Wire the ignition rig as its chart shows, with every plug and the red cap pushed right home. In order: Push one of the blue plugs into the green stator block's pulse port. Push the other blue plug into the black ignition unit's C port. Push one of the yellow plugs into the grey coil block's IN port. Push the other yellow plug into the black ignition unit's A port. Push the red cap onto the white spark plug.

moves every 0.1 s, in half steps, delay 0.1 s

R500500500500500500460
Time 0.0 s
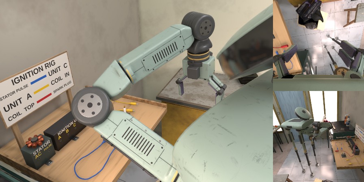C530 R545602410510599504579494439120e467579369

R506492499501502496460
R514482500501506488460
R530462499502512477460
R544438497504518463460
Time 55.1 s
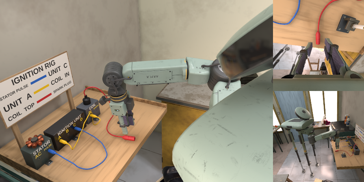C530 R480641430510599512527485595038e564583412

hold
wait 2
R499506502497500498500
R500514503491500496500
R501528506484502491500
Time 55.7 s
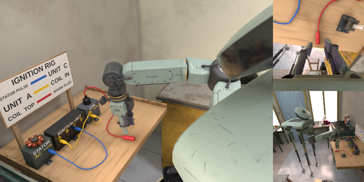C530 R480642430510599512527486595038e564583412

R503536507481504489500
R503542507481502489500
R503542507484502491500
R500538503490500493500
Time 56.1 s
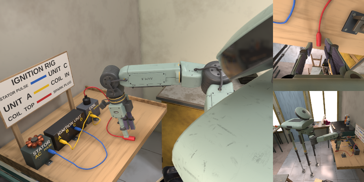C530 R481649431517599499528496596038e559588416

R502530501497500498500
R500518500
R500512500
hold
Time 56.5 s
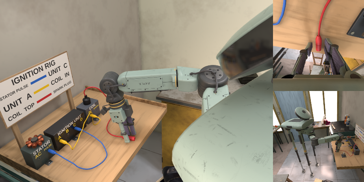C530 R481655432520598494528500596038e557592417

hold
R500498500500500500462
hold
hold
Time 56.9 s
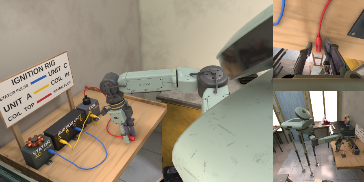C530 R481656432520598494528500596038e557592417

hold
hold
hold
hold
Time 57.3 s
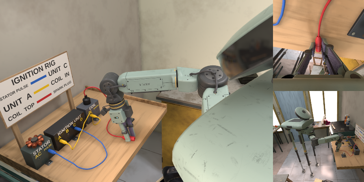C530 R481656432520598494528500596018e557592417

hold
hold
hold
R500494500
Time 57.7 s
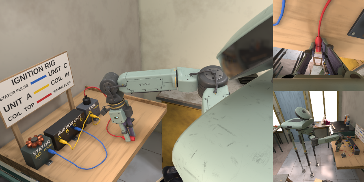C530 R481656432520598494528500596018e557592417

R499486502
R499476504500500503500
R501468506503502507500
R501464513510504514500
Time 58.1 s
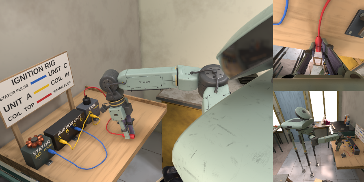C530 R481652432518598495528500596018e558591417

R500466520513504524500
R499470529517506532500
R498476533519506538500
R498474533521506542500
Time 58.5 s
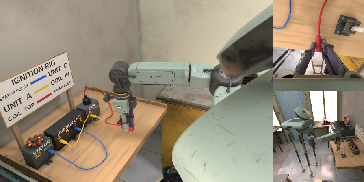C530 R481645437500600505532496594018e567589414

R498472533520506544500
R498468530520506544500
R497464528520506544500
R499460526520504544500
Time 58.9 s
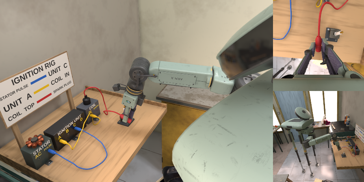C530 R480639444469593521539492592018e583595408

R499460526518504544500e559564473
R499462526517504544500
R497464528519504543500
R499468529520504544500
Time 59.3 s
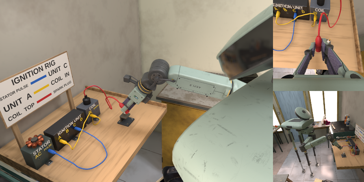C530 R480630450442574534544493590018e597607402

R499478529519502546500
R500492532518502544500
R501502533518502544500
R501508530515502540500
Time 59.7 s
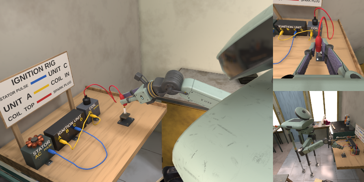C530 R480627456423547543547496588018e604626396

R500510524513502534500
R500510520510500524500
R501506513507500515500
hold
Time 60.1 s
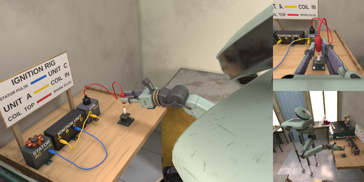C530 R480628461415525547548499588018e604646390

hold
R500500500500500500500
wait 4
R500504500
R500510500
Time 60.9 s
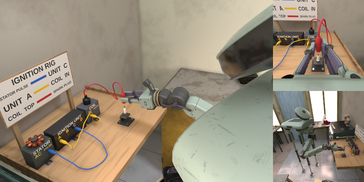C530 R480629462415523547548499588018e604648389

R500518500
R498522499
R498524499
R500526500498500499500
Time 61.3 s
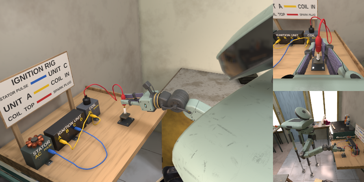C530 R480632462415523547548499588018e604650388

R500526500
R500524500498500499500
R500522500
R500528500
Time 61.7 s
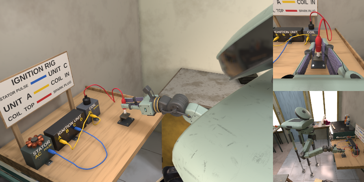C530 R480637462415523547548499588018e603653387

R499532502496500495500
R499530502
R499534502
R499534502
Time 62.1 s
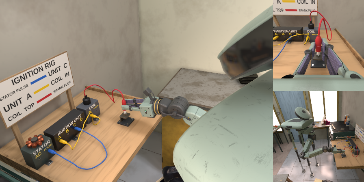C530 R480638462415521548549499587018e603656385

hold
hold
R497520500495500494500
R497510500496500495500
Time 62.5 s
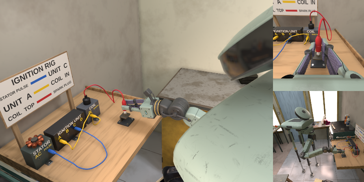C530 R480639461415520548549499587018e603657385

R500508500
R500506500
hold
hold
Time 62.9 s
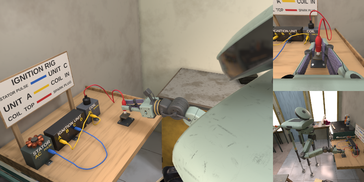C530 R480639462415521548549499587018e603656385

R500510500
R500514500
R499522502496500495500
R499528502495500494500
R499532502493500493500
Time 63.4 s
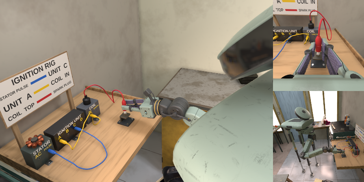C530 R480639462415521548549499587018e603656385

R499536502
hold
R497534500
R497522500493498493500
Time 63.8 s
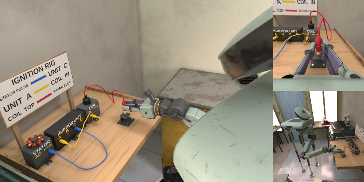C530 R480639461415520548549499587018e603657385

R499512502495498494500
R500508500496500495500
hold
hold
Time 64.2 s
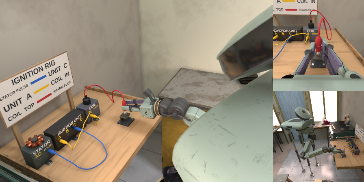C530 R480639462415521547548499588018e603656385

R500510500
R500512500
R500516500496500495500
R499522502
R499528502495500494500e503492502
R497532500493500493500
R497536500
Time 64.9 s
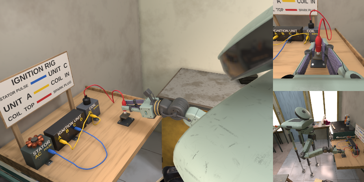C530 R480639462415521548549499587018e603656385

R497536500493500490500
hold
hold
R499520502495498494500
R500508500495498497500
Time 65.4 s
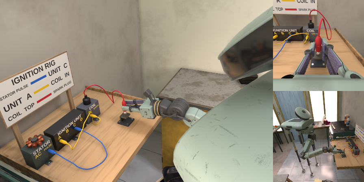C530 R480640461415521548549498587018e603656385

R500504500497500498500
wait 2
R500506500
R500510500498500496500
R499516502496500495500
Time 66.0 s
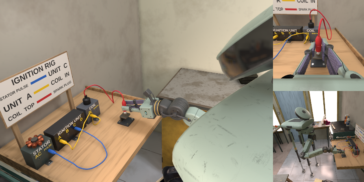C530 R480640462415522548548499587018e603656385

R499522502495500494500
R497530500493500493500
R497536500
R497538500491500491500
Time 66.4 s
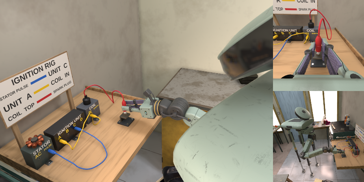C530 R480640462415522548549499587018e603656385

R497540500
hold
R497538500
R497524500495500494500
R500508500496500495500
R500504500498500496500
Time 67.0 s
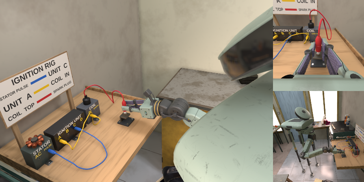C530 R480640462415521548549499587018e603656385

hold
hold
hold
hold
hold
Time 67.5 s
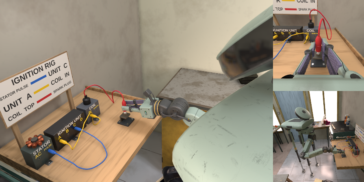C530 R480640462415522548549499587018e603656385

R500504500498498499518
hold
hold
hold
hold
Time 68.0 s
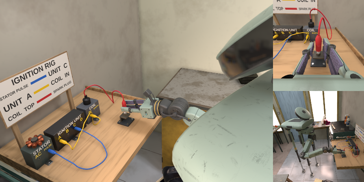C530 R480640462415522547548499588031e603656385

hold
hold
R505500496
R516496492498500499529
R529490484
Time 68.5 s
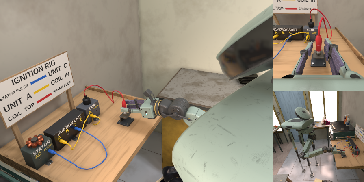C530 R481640461415523547548499588036e604656385

R538482478500500497500
R545468475497500490500
R545454475493500485500
R538450478490500483500
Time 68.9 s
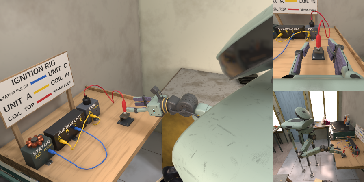C530 R489634456416528547548499588062e610651380

R529450484488500482500
R520460490492500484500
R511474495495500489500
R504486498496500495500
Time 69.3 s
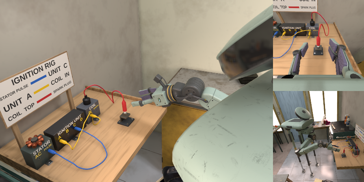C530 R495625453420540545548499587065e614636381

hold
R500500500
hold
hold
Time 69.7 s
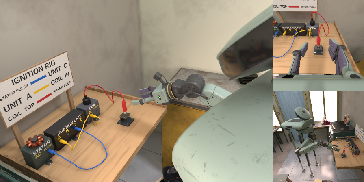C530 R495624453421542544548499587065e614633381

hold
hold
hold
hold
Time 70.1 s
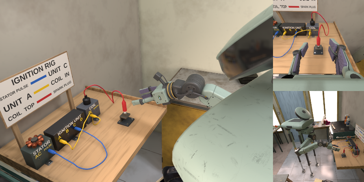C530 R495624453421542544548499587065e614633381

hold
hold
hold
hold
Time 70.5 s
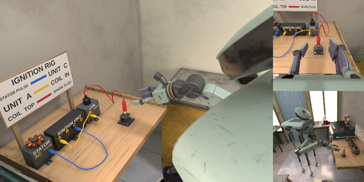C530 R495624453421542544548499587065e614633381

done
